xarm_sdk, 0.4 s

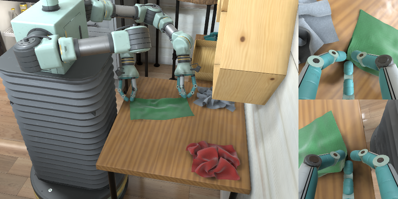R 316 21 24, 17 -55 -82, -69 53 -50, 11, tips 0 -15 146, 11 6 145, -11 7 146. L 564 96 25, 17 -55 -82, -27 -82 50, 11, tips 0 15 146, 11 -6 145, -12 -6 146. Base. Camera 618 -999 846, -16 77 -62, 98 20 0
right.set_servo_cartesian([316.4, 20.7, 23.8, -148.6, -16.8, -137.5])
right.set_gripper_position(67)
right.move_thumb(0.0, -14.7, 146.1)
right.move_index(11.3, 6.4, 145.5)
right.move_middle(-11.3, 6.6, 145.6)
left.set_servo_cartesian([563.8, 96.1, 24.6, 148.6, -16.8, -7.9])
left.set_gripper_position(68)
left.move_thumb(0.0, 15.0, 145.9)
left.move_index(11.0, -6.3, 145.4)
left.move_middle(-12.0, -6.3, 145.7)
base.move(0.0, 0.0, 0.0)

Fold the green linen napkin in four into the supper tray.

right.set_servo_cartesian([310.1, 29.7, 28.7, -148.5, -16.9, -137.5])
right.set_gripper_position(178)
right.move_thumb(0.0, -23.4, 146.2)
right.move_index(20.1, 11.0, 146.1)
right.move_middle(-19.8, 11.1, 146.2)
left.set_servo_cartesian([563.4, 106.1, 29.6, 148.6, -16.9, -8.0])
left.set_gripper_position(177)
left.move_thumb(0.0, 23.3, 146.5)
left.move_index(20.0, -11.0, 146.4)
left.move_middle(-20.0, -11.0, 146.4)
